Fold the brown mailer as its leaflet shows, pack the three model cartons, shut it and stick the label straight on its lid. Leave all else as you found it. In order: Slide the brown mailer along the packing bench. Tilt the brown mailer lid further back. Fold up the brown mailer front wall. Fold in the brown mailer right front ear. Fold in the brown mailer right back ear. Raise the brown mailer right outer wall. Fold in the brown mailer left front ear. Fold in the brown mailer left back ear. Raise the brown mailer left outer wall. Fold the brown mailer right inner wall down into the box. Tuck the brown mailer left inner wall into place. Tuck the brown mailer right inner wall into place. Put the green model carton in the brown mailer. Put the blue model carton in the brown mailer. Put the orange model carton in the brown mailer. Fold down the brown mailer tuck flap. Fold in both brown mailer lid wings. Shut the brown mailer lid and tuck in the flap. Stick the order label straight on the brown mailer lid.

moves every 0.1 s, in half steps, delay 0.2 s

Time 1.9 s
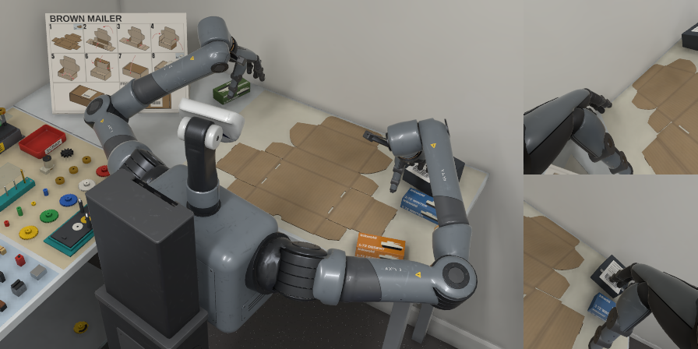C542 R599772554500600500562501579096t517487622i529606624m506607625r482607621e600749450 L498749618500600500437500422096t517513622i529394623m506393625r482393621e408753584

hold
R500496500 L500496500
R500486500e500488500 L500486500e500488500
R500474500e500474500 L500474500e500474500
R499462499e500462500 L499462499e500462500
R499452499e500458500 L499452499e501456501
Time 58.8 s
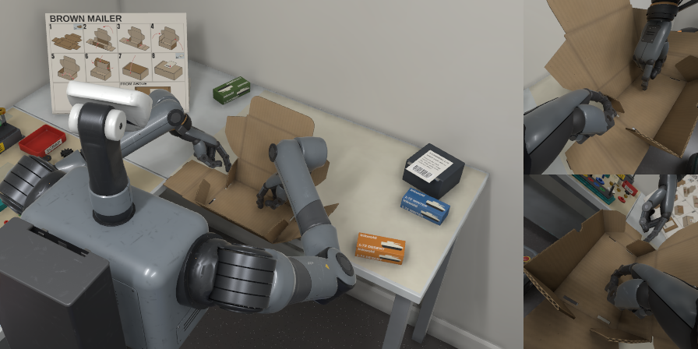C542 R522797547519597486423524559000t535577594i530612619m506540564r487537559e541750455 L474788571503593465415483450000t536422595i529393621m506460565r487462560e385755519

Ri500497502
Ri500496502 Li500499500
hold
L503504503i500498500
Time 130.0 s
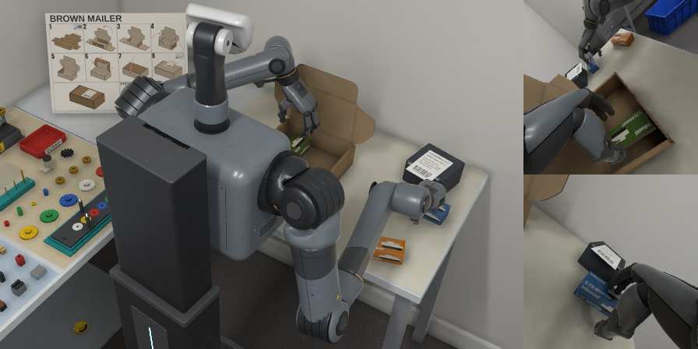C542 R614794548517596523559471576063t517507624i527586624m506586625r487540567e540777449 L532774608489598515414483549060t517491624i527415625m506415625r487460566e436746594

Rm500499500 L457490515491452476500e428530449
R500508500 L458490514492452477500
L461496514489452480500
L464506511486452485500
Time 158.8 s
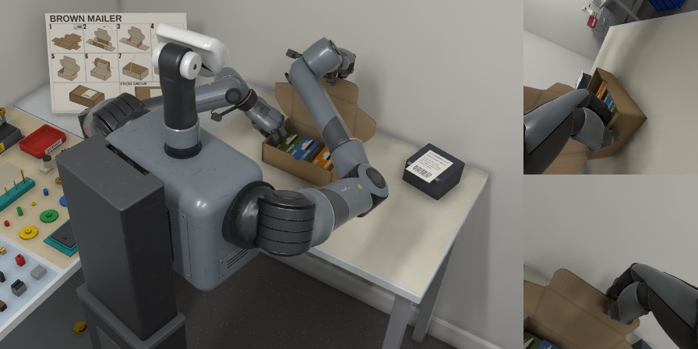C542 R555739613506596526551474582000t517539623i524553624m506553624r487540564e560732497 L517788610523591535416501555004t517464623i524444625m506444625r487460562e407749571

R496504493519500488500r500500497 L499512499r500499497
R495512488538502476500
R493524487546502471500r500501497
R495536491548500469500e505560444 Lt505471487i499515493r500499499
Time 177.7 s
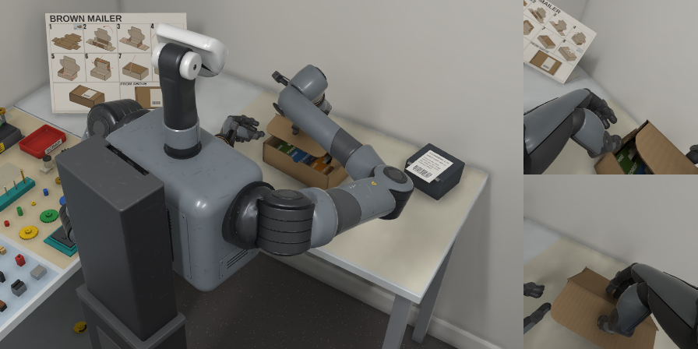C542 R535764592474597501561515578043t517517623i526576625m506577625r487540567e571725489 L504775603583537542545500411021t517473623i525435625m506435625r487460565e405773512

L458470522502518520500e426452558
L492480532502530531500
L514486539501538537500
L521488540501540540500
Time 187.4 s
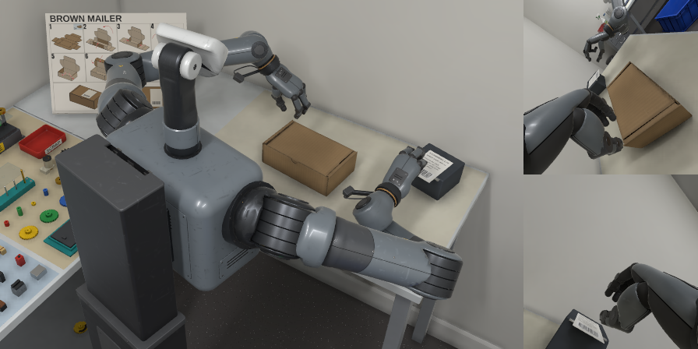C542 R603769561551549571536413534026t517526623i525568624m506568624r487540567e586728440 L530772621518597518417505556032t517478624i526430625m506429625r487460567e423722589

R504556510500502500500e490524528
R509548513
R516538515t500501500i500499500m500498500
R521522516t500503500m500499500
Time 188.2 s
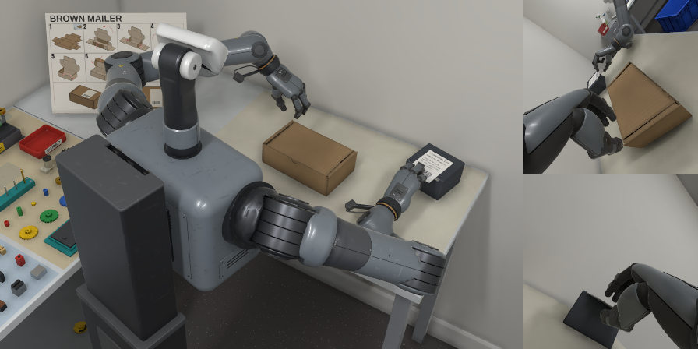C542 R607785566552549570536413534023t517528623i525567624m506567624r487540567e582737449 L530772621518597519417505556032t517478624i526430625m506429625r487460567e423722589

R519498518t500499500
R511500512
Ri500501500
hold
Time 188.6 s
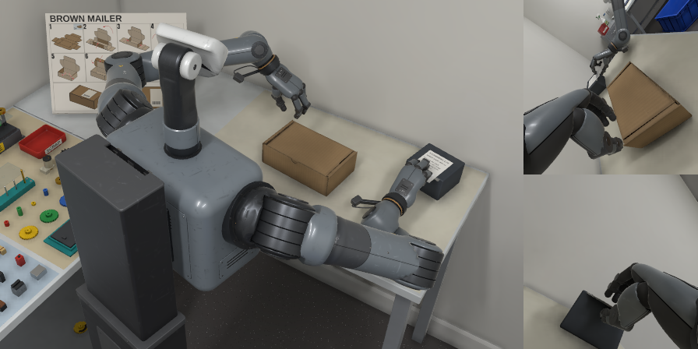C542 R611785570552549570536413534021t517529623i525566624m506566624r487540567e582737453 L530772621518597519417505556032t517478624i526430625m506429625r487460567e423722589

R500498497t500502500i500498500m500498500
Rt500504500i500496500m500496500
Rt500504500m500496500
Rt500504500i500496500m500496500
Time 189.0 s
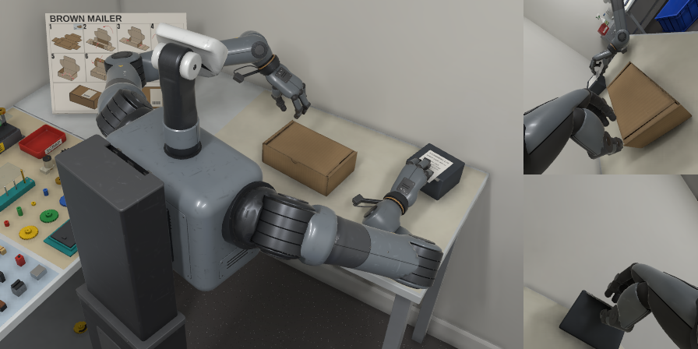C542 R612785570552549570536413534021t517528623i525565624m506565624r487540567e582737453 L530772621518597518417505556032t517478624i526430625m506429625r487460567e423722589

Rt500504500i500496500m500496500
Ri500496500m500496500
Rt500504500i500496500m500495500
Rt500504500i500496500m500495500
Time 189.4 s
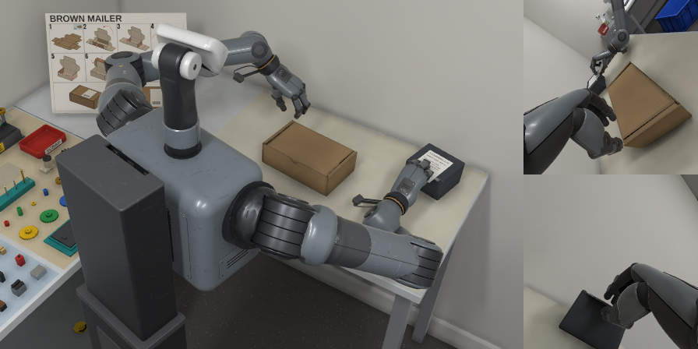C542 R612785570552549570536413534011t517533623i525560624m506560624r487540567e582737453 L530772621518597518417505556032t517478624i526430625m506429625r487460567e423722589

Rt500504500i500495500m500495500
Rt500504500i500495500m500501500
Rt500499500i500495500m500501499
Rt500503499i500499499m500497498
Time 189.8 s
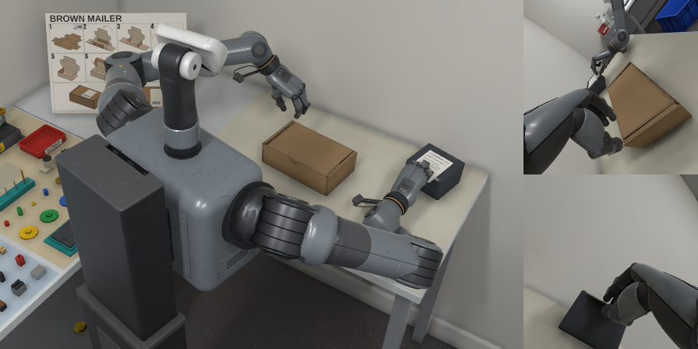C542 R612785570552549570536413534003t517536624i524555625m506556625r487540567e582737453 L530772621518597519417505556032t517478624i526430625m506429625r487460567e423722589

Rt501507497i500498498m500494498r500500498
Rt501511496i500497498m500494498r500500497
R500500500m500494498r500500497
R499494499500500500500t501508498r500500497
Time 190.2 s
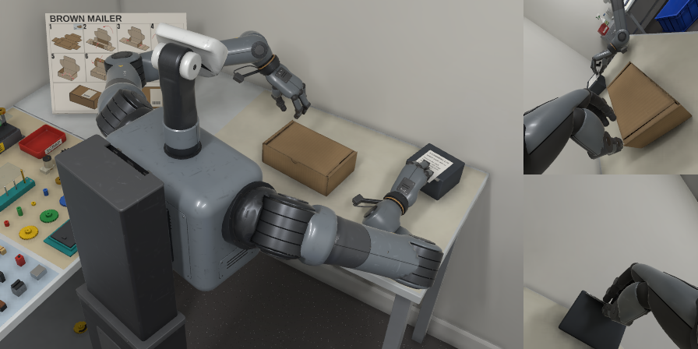C542 R612785570552549570536413534000t517539623i524554624m506556624r487540565e582737453 L530772621518597519417505556032t517478624i526430625m506429625r487460567e423722589

R494482497t501507498i500496499r500500497
R489462491r500500497
R484446485i500495498m500494498r500500497e517470474
R484438482e517464471
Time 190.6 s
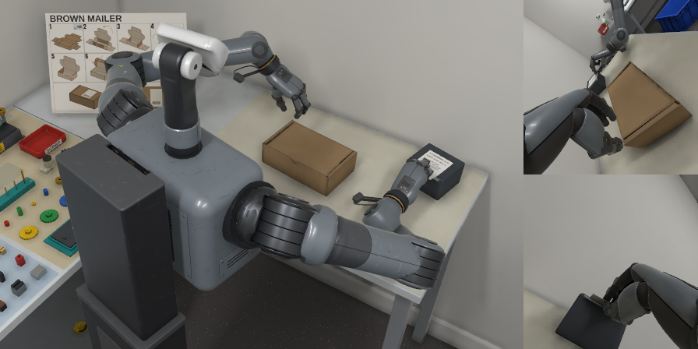C542 R611781570552549570536413534000t517541622i524554624m506554624r487540561e583735451 L530772621518597518417505555032t517478624i526430625m506429625r487460567e423722589

R484434485m500497499r500501497e514466471
R481428485e512466469
R475426488e511466471
R446448506500498500500r500501499e504488496
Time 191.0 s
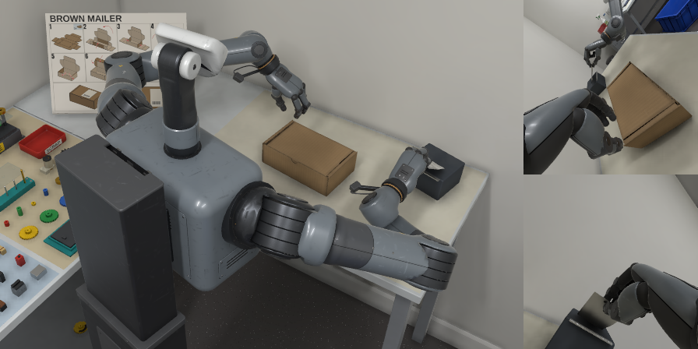C542 R608769566552549570536413534000t517540622i524553624m506553624r487541558e585730446 L530772621518597518417505556032t517478624i526430625m506429625r487460567e423722589

R417480528501494499500e496512525
R404498540501494499500e490528542
R405500542501494499500e487530548
R404500540500494500500e485528549
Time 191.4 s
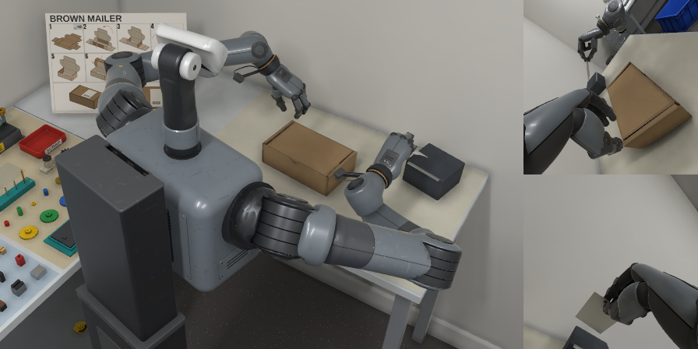C542 R594760569550548572535413534000t517540622i524553624m506553624r487542557e586727445 L530772621518597519417505556032t517478624i526430625m506429625r487460567e423722589

R404498540500492500500
R404496540501492499500
R404498540501494499500e474528557
R404498540500494500500e471524560
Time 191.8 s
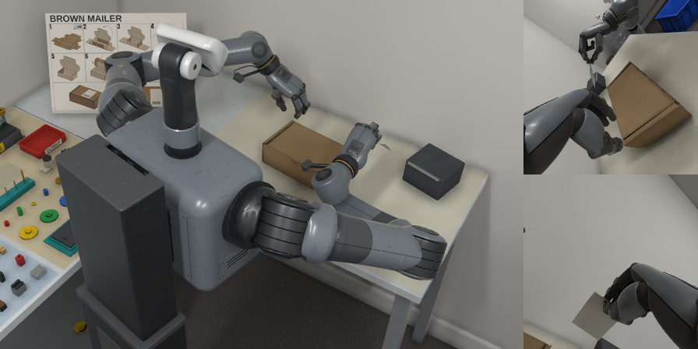C542 R573760578547548574533413536000t517540622i524553624m506553624r487542557e583733455 L530772621518597519417505556032t517478624i526430625m506429625r487460567e423722589

R405498539500494500500e467524558
R409498538500494500500e464524555
R418498532500494500500e466518551
R445498521
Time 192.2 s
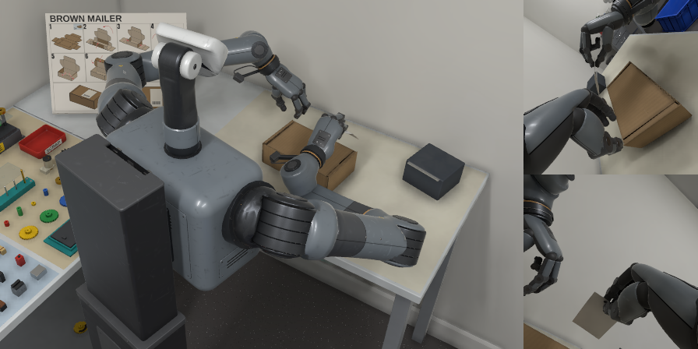C542 R553759587544547576531412537000t517540622i524553624m506553624r486542557e577739468 L530772621518597519417505555032t517478624i526430625m506429625r487460567e423722589

R474500510500498500500
R493500504
hold
hold
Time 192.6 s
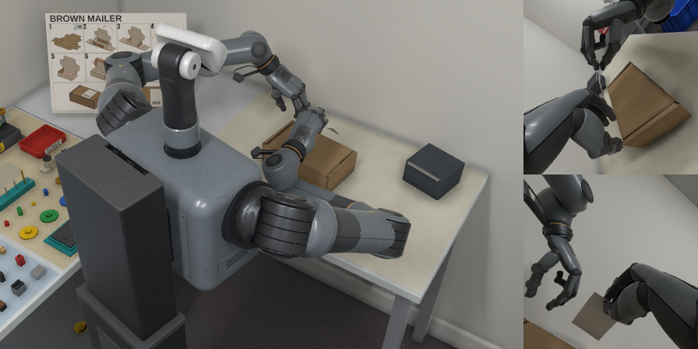C542 R542759591542547577530412538000t517540622i524553624m506553624r487542557e571742476 L530772621518597518417505556032t517478624i526430625m506429625r487460567e423722589

hold
R497522500497504497500 L505500493
R496544498496508493500 L512502486
R493548495497506494500 L515504481
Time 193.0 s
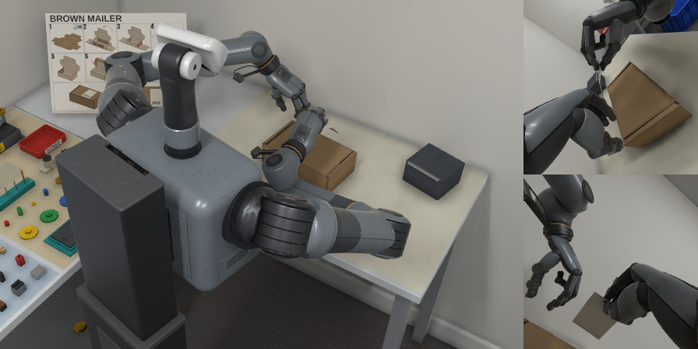C542 R542759591542547577530412538000t517540622i524553624m506553624r487542557e571742476 L530772621518597519417505555032t517478624i526430625m506429625r487460567e423722589

R493542493497504497500 L513502482
R490534490e490510501 L513502482
R489530485 L512502483500502500500
R488530484 L509502489
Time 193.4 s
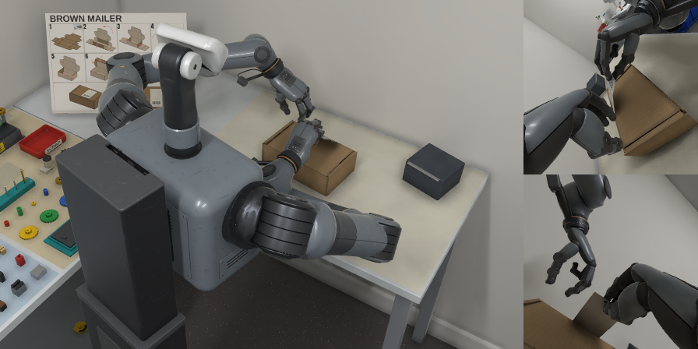C542 R541769590547548574528412539000t517540622i524553624m506553624r487542557e567746477 L533773617518597518417505555032t517478624i526430625m506429625r487460567e424723589

R491532487
R492530491
R493530493
R496520496
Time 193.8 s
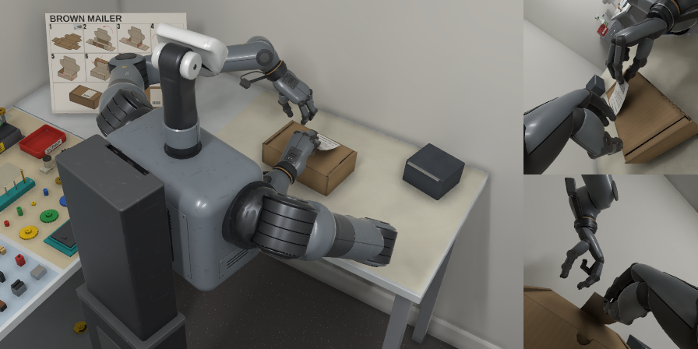C542 R539775587547548574528412539000t517540622i524553624m506553624r487542557e565749476 L535773615518597518417505556032t517478624i526430625m506429625r487460567e425724589

R499508499
Rt500506498m500496498r500501500
hold
hold
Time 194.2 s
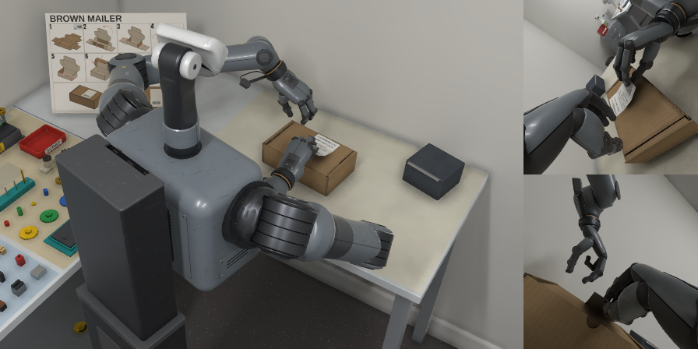C542 R538779586547548574528412539000t517540622i524553624m506553624r486542557e564751476 L534773616518597518417505556032t517478624i526430625m506429625r487460567e425724589

R499500496 L525504480
R496500493 L552508460
R496500493 L564514451
L561518451
L556528454e541514497
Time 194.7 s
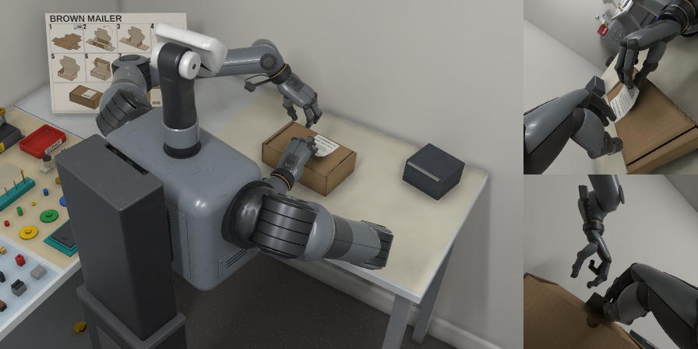C542 R538779586547548574528412539000t517540622i524553624m506553624r486543557e564751475 L540774611518597518417505556032t517478624i526430625m506429625r487460567e429725590

L548534461
L528534477
R503502500t500504499i500496499m500497499 L509526492
Rt500501500i500499500m500499500 L499516499
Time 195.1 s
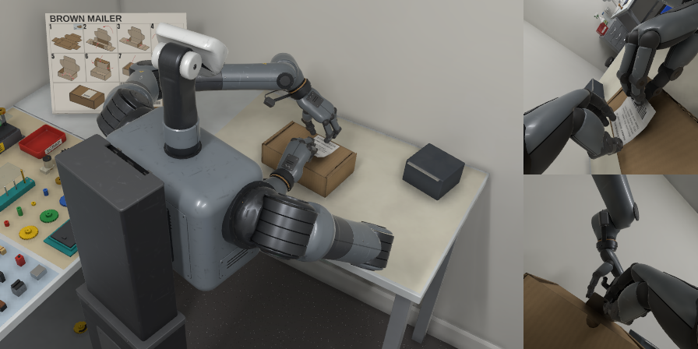C542 R538779585547548574528412539000t517540622i524553624m506553624r486543557e564751475 L552780602518597518417505556032t517478624i526430625m506429625r487460567e438729589

Rt500499500i500501500m500501500 L497514500500500500500t501499500
R501502501t500499500i500502500m500502500
Rt500498500i500502500m500502500
Rt500497500i500503500m500503500 L499512501
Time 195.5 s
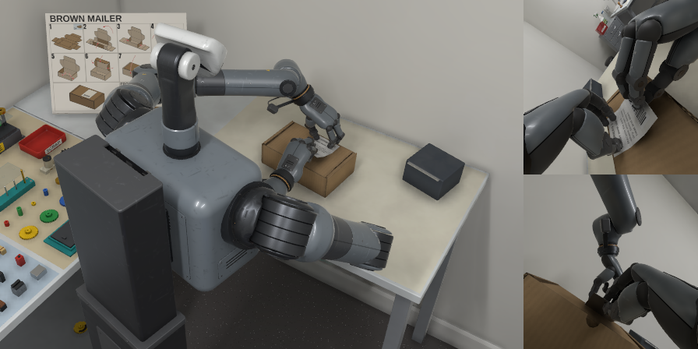C542 R538779585547548574528412539000t517539623i524554624m506553624r486543557e564751475 L553782601518596519417505556032t515478624i526430625m506429625r487460567e439730588

Rt500493500i501506500m500507500r500499501 Lt502498499
Rt500488500i501510500m500511500r500499505 Li500499500
Rt500487500r500499505 Lt503498499
Rt500489500r500499505 L499512501t503498500
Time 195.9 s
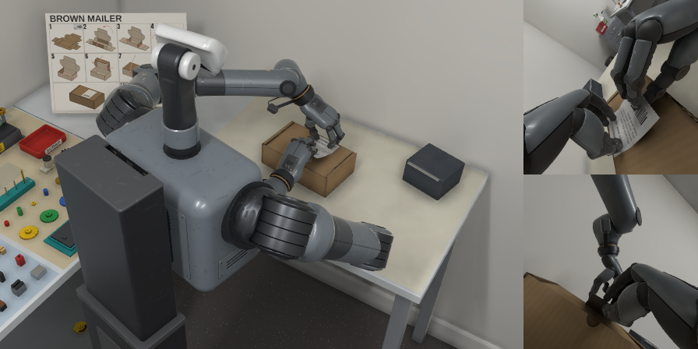C542 R538779585547548574528412539005t517536623i524558624m506557624r486543557e564751475 L553782601518596519417505556032t516478624i526430625m506429625r487460567e439730588

Rt499492500r500499505
Rr500499504 Lt501498500i500501500m500501499
Rt499495501r500499503 Lt501494499i500503500m500503499r500500498
Lt501492499i500504500m500504499r500500497
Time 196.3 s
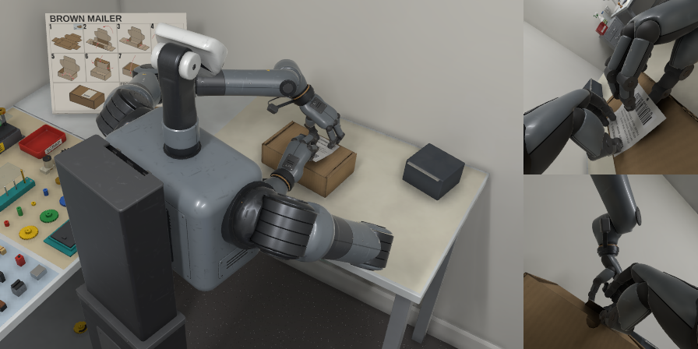C542 R538779586547548574528412538025t517525623i525566624m506566624r487541563e564751475 L553782601519596519417505556031t516477623i526429624m506429625r487460567e439730588

Ri500501500
Rt499496501 Lt500498500i500502500m500501500r500500497
R496500493t499497501 Lt500501501i500501500m500499501r500500497
R491496487 Lt500503501i500499500m500498501r500500497
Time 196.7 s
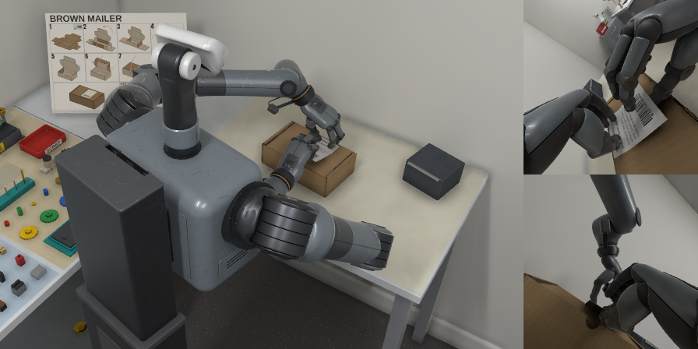C542 R538779586547548574528412538026t517524623i525566624m506566624r487540566e564751475 L553782600519596519417505556022t517471622i525432624m506433623r487460564e439730588

R485494481e504498496 Lt500504501r500499499
R482492478t500502499e506498495 L497510503m500498500
R478494474t500505499e503502492 L497500503t500505501r500500502
R479494465t500501499i500504500m500505500 L497490503i500498501
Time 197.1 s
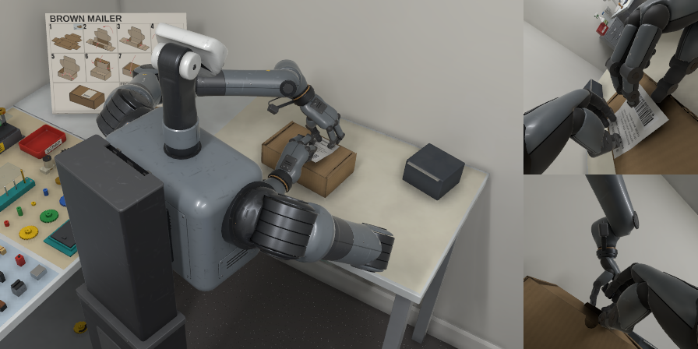C542 R535778582547548574528412538029t516521624i525567624m506566624r487540566e565751474 L553782600519596519417505556022t517471623i525432624m506432624r487459561e439730588

R503482448t500494500i501509500m500510500 L496480501r500501502
R532472432t500498500i500504500m500504500 L492478491t499503500i500499500m500499500r500500504
R549468427t500494500i501506500m500506500e553468437 L480486472r500500504
R536480456t500490500i501509500m500509500 L481496474
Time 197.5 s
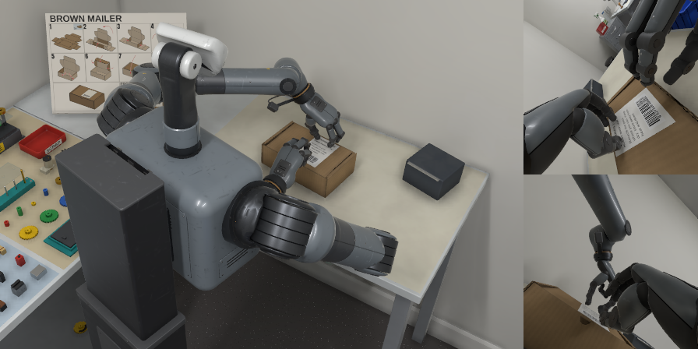C542 R533776575547548574528412539032t517523623i526571624m506571624r487540566e567751470 L553780601518597518417505556028t517475623i526430625m506430624r487460563e439729589

R513492488t500487500i501513500m500513500 Lt500501500
L499502501
hold
hold
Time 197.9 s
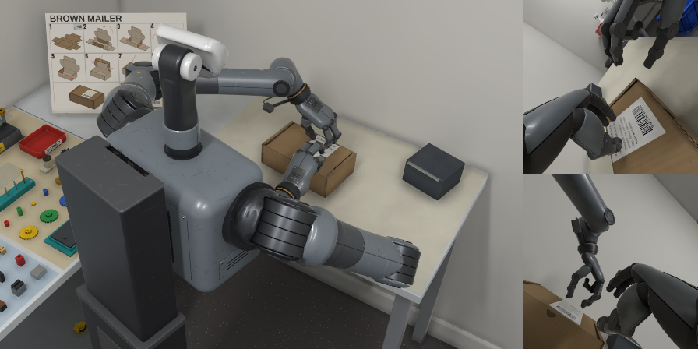C542 R540771565547548574529412539053t517513623i527581624m506581624r487540566e574747461 L550778597518597519417505556031t517477623i526430624m506430624r487460567e435729589

hold
R510492485 L492500488
R524482470 L484500480
R547470456 L486500485
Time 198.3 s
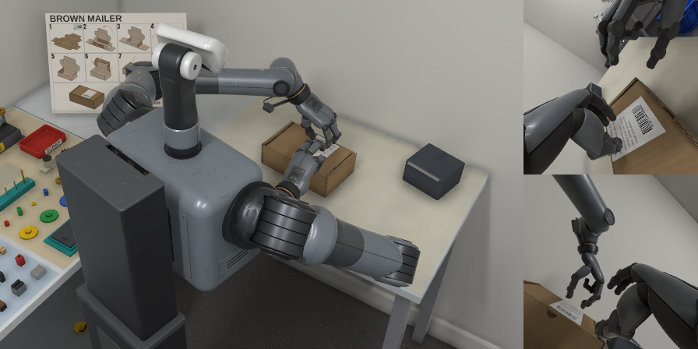C542 R540771565547548574529412539062t516508623i527586624m506586624r487540566e574747461 L550778597518597519417505556031t517477623i526430624m506429624r487460567e435729589

R563462450e541448438
R570460452e539438436 L500500497
R564464460e529442440 L501500499
R541476473
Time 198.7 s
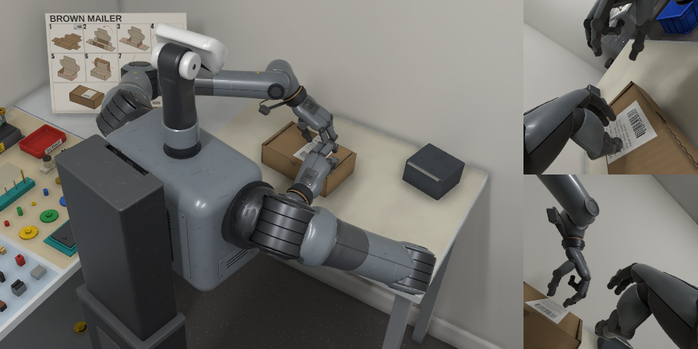C542 R549766557547548574529412539062t517508623i527586624m506586624r487540566e581740451 L547778594518597519417505556031t517477623i526430624m506429624r487460567e432729589

R516488488
R506498497
hold
hold
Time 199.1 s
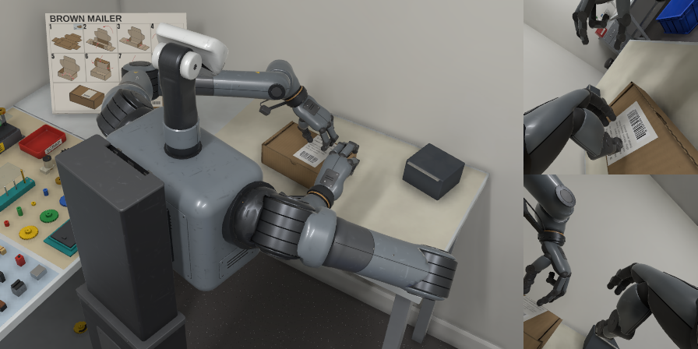C542 R559760551547548574529412539062t517508623i527586624m506586624r487540566e585731441 L548778594518597519417505556031t517477623i526430624m506429624r487460567e432729589

hold
L499508496
L497518494
L497524494500502500500
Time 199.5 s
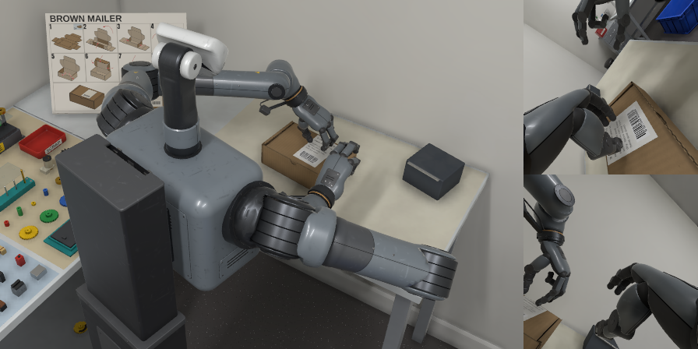C542 R559760551547548574529412539062t517508623i527586624m506586624r487540566e585731441 L548779594518597519417505556031t517477623i526430624m506429624r487460567e432729589

L499524499
L499516499
L499510501
L499500501
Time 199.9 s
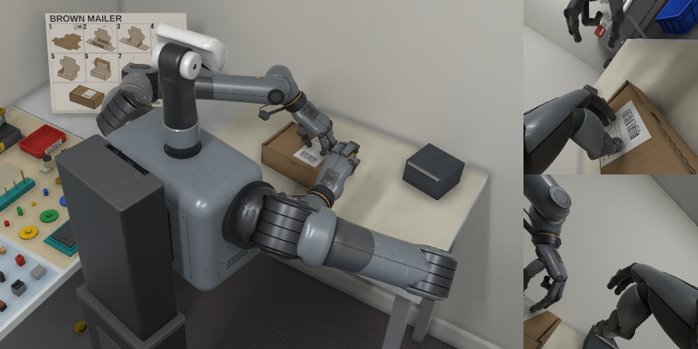C542 R559760551547548574529412539062t517508623i527586624m506586624r487540566e585731441 L547782593519596519418505557031t517477623i526430624m506429624r487460567e432730588

L499490501
L499478499
R499498499 L495474491
L476484471
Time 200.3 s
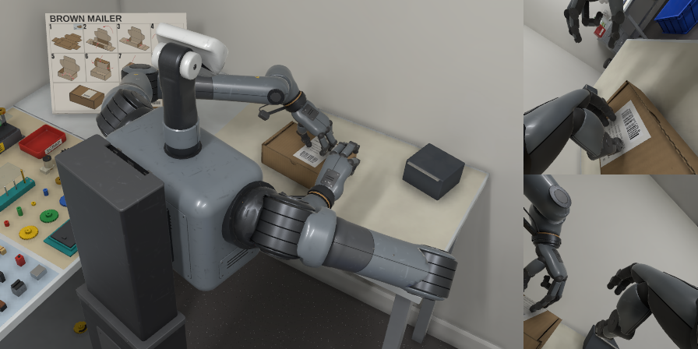C542 R559761551547548574529412539062t517508623i527586624m506586624r487540566e585731441 L547782593518597518418505557031t517477623i526430624m506429624r487460567e432730588

L462496456
L470512465
L488522484
L499526496
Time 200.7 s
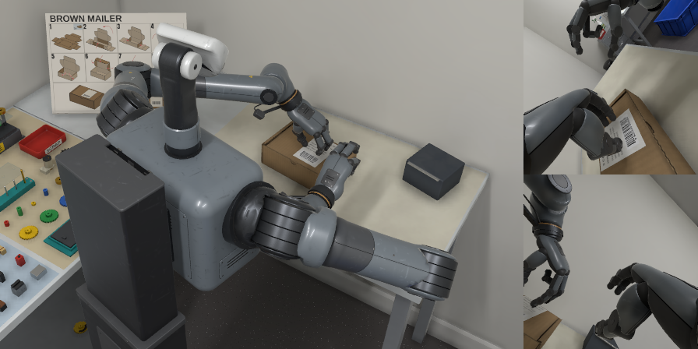C542 R559760551547548574529412539062t517508623i527586624m506586624r487540566e585731441 L543778588518597519418505557031t517477623i526430624m506429624r487460567e426728588

L500524500
L500516500
L499508501
L499500501
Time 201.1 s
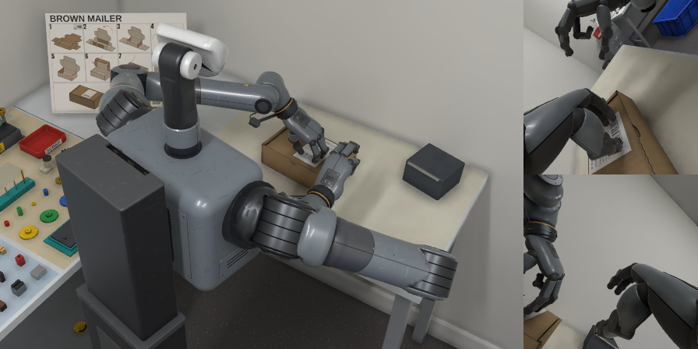C542 R559760551547548574529412539062t517508623i527586624m506586624r487540566e585731441 L541782586519597518418505557031t517478623i526430624m506429624r487460567e425730587

L500488503t501503500i500496500m500496500
L500470503t501510500i501489500m500491500
L496454504t500515500i501485500m500486500
L478440515m500488500
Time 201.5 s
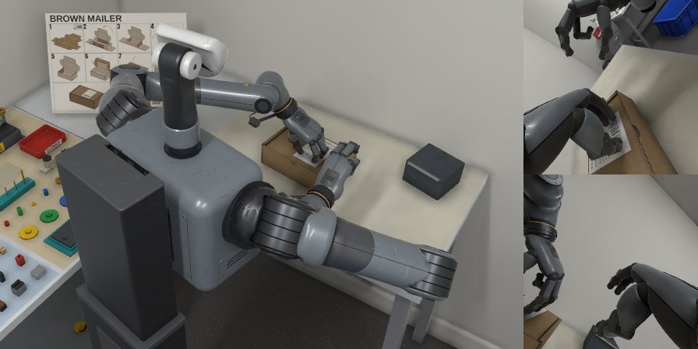C542 R559761551547548574529412539062t517508623i527586624m506586624r487540566e585731441 L541781586518597518418505557035t517479623i526427624m506427624r487460567e425729588

L461434531
L442446546
L430466554e442454494
L426476558e441454489
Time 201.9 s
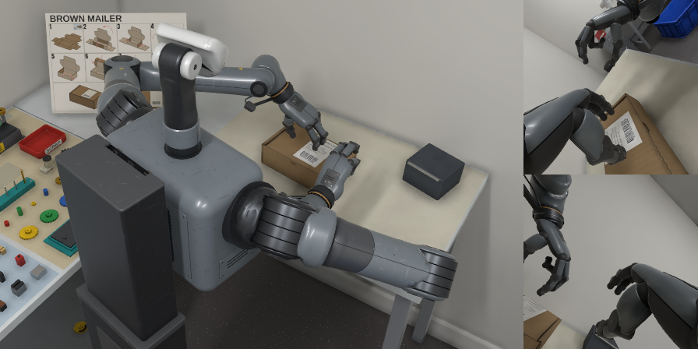C542 R559760551547548574529412539062t517508623i527586624m506586624r487540566e585731441 L537770589519596519418505557061t517492623i527414624m506414624r487460567e421723589

L426478558
L430480554
L437480550
L459486532
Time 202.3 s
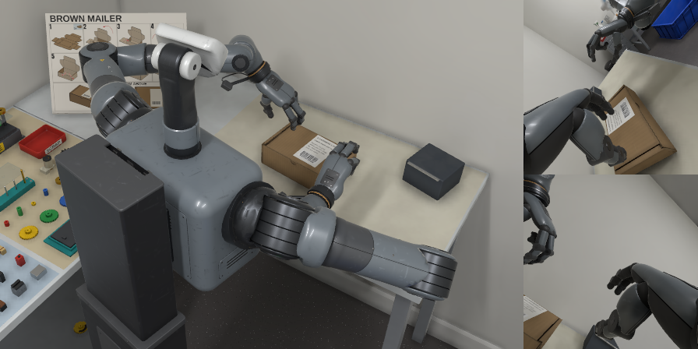C542 R559760551547548574529412539062t517508623i527586624m506586624r487540566e585731441 L521764602519596518418505557062t516493623i527414624m506414624r487460567e408714586

L481494515
L494500505
hold
hold
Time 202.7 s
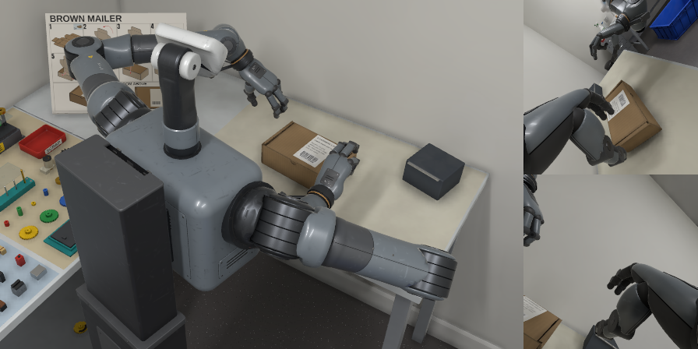C542 R559760551547548574529412539062t517508623i527586624m506586624r487540566e585731441 L512761609519596518418505557063t516493623i527414624m506414624r487460567e402710584

hold
hold
hold
hold
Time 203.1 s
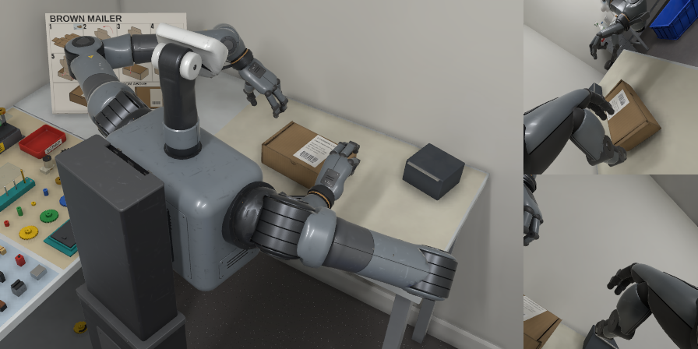C542 R559760551547548574529412539062t517508623i527586624m506586624r487540566e585731441 L512761609518597518418505557063t516493623i527414624m506414624r487460567e402710584

hold
hold
hold
hold
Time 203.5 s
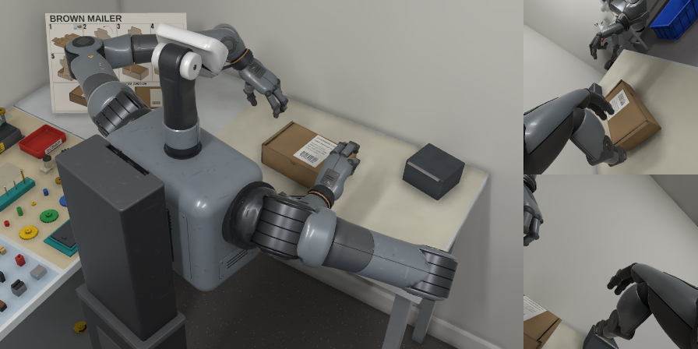C542 R559760551547548574529412539062t517508623i527586624m506586624r487540566e585731441 L512761609518597518418505557063t516493623i527414624m506414624r487460567e402710584

done
